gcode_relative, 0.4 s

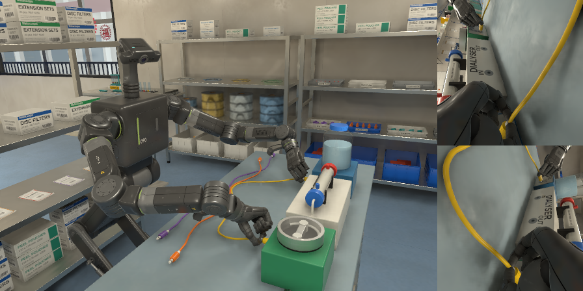R 661 -238 28, 55 -1 -84, 1 100 0, 0, tips 19 38 106, 19 51 107, 6 45 63, -10 43 56, -22 42 51. L 666 237 27, 61 3 -79, -5 100 -1, 0, tips 18 -36 106, 20 -52 108, 6 -45 63, -10 -43 56, -22 -42 51. Base. Camera 940 -1022 590, -45 84 -31, 89 46 -3

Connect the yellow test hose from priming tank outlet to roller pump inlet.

T1 G91 G1 X3.8 Y-0.2 Z0.1
T2 G91 G1 X3.6 Y0.7 Z-0.9 A0.0 B0.0 C0.0 S0.3
